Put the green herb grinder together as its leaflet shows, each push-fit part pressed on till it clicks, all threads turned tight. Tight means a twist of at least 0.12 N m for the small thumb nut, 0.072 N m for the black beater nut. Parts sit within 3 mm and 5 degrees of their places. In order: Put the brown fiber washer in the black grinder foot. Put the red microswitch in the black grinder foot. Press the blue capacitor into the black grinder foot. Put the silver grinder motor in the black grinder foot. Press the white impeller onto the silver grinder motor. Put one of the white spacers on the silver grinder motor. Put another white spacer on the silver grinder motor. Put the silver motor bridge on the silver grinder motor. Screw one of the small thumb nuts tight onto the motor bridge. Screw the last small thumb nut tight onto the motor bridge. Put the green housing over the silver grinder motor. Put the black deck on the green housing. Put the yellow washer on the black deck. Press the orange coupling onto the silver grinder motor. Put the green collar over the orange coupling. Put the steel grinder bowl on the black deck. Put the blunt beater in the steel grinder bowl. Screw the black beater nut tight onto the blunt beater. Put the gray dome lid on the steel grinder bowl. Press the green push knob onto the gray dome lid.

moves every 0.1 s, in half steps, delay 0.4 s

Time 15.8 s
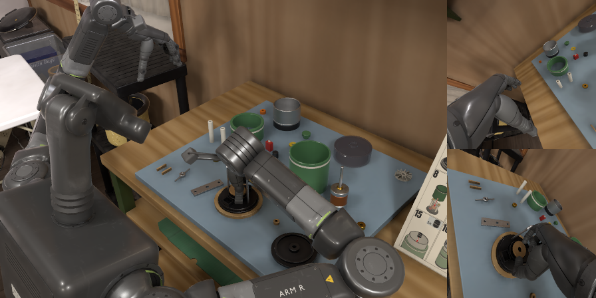C536 R497672448500600500510500600019t517523606i517570608m506544566r490542558l478541553e544646367 L449626521500600500425500433096t515512623i521394624m504394625r487393622l472396602e383638511

hold
hold
Rt499501500i500498500
Rt500500499i500500501
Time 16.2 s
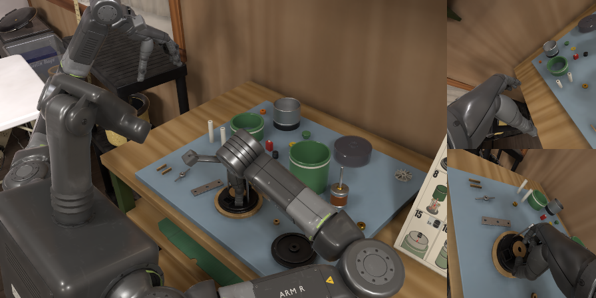C536 R497673448500600500510500600019t517523607i517570608m506544566r490542558l478541553e544647366 L449626521500600500425500433096t515512623i521394624m504394625r487393622l472396602e383638511

Rt500499500i500501500
Rt500498500i500502500
Rt500497500i500503500
Rt500497500i500504500
